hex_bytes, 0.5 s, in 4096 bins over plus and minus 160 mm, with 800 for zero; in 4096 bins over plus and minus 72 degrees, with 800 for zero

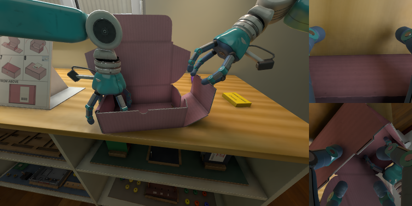R 125 99 309, -65 76 -8, -75 -65 -8, 59, tips 0 -38 124, 35 0 123, 0 34 123, -34 0 123. L -132 206 291, -12 99 -1, -76 -9 64, 117, tips 0 61 123, 62 0 123, 0 -69 123, -64 0 122. Base. Head 0 31. Camera 225, 0 51 86, 100 0 0

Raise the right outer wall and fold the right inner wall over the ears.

8046817377F77FD80093380080D7FA80080080080080080080080080080080080080080080034580080080080080080080080C7F381A800801800800800800800
